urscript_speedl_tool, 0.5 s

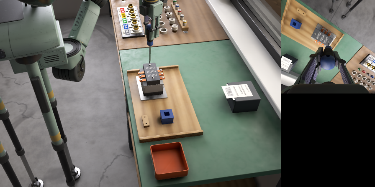R 32 732 1139, 0 100 0, -65 0 76, 31. Base. Camera 1012, -1 69 72, 100 1 0

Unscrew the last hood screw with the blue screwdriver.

speedl(in_tool([0.006, 0.000, 0.001, 0.00, 0.01, 2.25]), a=5)
rq_move(209)
set_base([0.000, 0.000, 0.000])
